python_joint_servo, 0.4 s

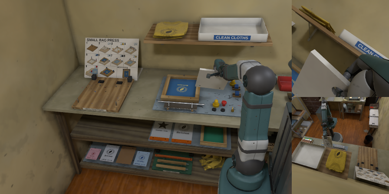R joints 75 0 121 -10 9, 222 -542 255, 22 -48 -85, 10 -86 51, 0, tips 13 47 108, 22 36 98, 6 47 64. Torso joints 505. Base. Camera 195 768 1004, 26 -78 -57, -96 -27 -7
arm.servo_j([1.312, 0.007, 2.119, -0.172, 0.156])
arm.gripper.move(0.000)
arm.move_thumb(0.013, 0.047, 0.108)
arm.move_index(0.022, 0.036, 0.098)
arm.move_middle(0.006, 0.047, 0.064)
torso.move(0.505)
base.move(0.000, 0.000, 0.000)

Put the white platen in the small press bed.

arm.servo_j([1.311, 0.007, 2.120, -0.174, 0.156])
arm.move_thumb(0.023, 0.073, 0.082)
arm.move_index(0.024, 0.028, 0.091)
arm.move_middle(0.006, 0.045, 0.062)
base.move(0.064, -0.001, -0.017)
